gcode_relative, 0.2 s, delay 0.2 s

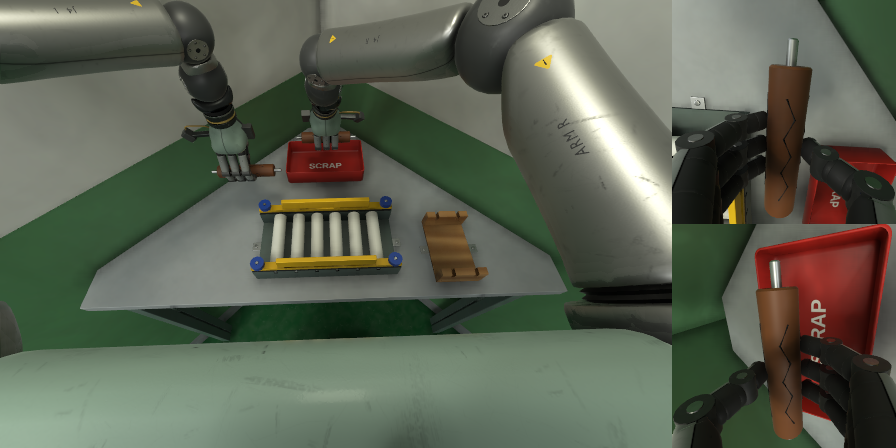R 730 6 125, 43 0 -90, -90 -1 -43, 25, tips 0 -22 144, 23 21 147, 0 21 146, -23 21 146. L 590 215 145, 1 -1 -100, 100 -1 1, 25, tips 0 22 144, 23 -21 146, 0 -21 146, -23 -21 146. Base. Head -2 59. Camera 125 -1 635, 51 -2 -86, -3 -100 0

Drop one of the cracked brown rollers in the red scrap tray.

T1 G91 G1 X0.1 Y-0.8 Z-11.0 A0.0 B0.3 C-0.2 S10.6
T2 G91 G1 X0.0 Y0.0 Z0.0 A0.0 B0.0 C0.0 S10.7
